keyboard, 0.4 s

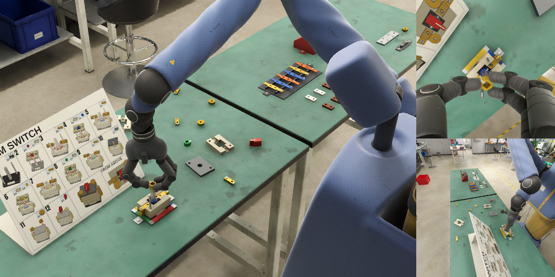R -159 1144 1241, 6 100 -2, 100 -6 -3, 9, tips 0 -18 158, 15 14 160, -15 14 160. Base. Camera 1236, 0 62 79, 100 0 0

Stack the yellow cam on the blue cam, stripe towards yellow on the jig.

> a1 f10 x9 thumb 0 -2 0 index 0 1 0
